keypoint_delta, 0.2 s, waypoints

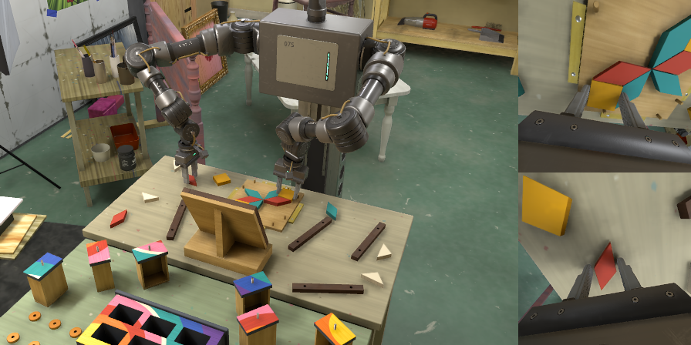R -252 1107 1648, 0 100 0, -47 0 -88, 45. L 105 1092 1527, -10 99 4, -91 -11 39, 53. Base. Camera 1948, 0 55 84, 100 -1 0

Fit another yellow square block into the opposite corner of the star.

R500500500495500491505500509 L499500500497500503506501499 B500500500
